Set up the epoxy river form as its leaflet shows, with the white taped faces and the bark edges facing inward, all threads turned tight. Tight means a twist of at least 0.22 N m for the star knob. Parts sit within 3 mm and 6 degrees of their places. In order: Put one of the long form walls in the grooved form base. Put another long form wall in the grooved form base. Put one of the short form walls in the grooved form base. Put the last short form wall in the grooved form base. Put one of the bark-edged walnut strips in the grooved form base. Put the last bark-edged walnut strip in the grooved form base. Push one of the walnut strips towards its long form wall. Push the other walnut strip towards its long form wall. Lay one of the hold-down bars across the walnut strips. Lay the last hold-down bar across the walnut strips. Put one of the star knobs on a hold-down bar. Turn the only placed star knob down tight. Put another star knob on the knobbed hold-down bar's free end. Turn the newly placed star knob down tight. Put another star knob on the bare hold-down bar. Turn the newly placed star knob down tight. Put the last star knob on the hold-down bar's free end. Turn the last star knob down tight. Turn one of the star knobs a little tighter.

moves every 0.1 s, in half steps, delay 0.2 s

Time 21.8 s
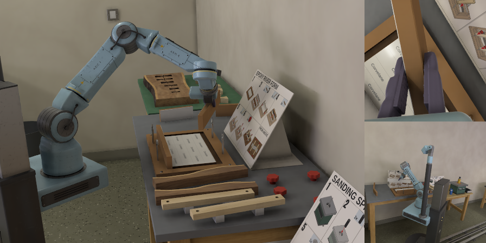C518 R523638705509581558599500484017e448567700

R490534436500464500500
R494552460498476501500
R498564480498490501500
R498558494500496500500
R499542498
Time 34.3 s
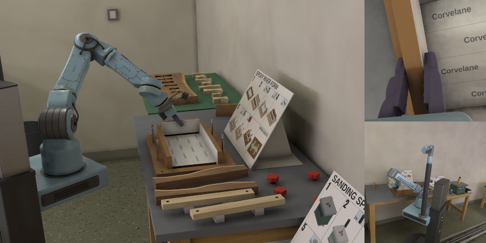C518 R492662722558581508515499401017e397580745

R500504503
R500508500
R500512500
R500510500
hold
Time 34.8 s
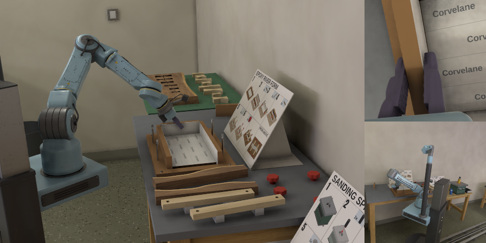C518 R492664722558581508516499401017e398582746

hold
R500502500500500500510
R500502500500500500509
hold
hold
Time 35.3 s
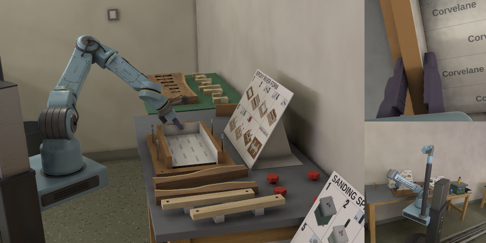C518 R492665722558581508516499401027e398583746

hold
R500494500e497500500
R500486497e497492495
R500470497e492476486
R502454499e488464479
R500436500e480454472
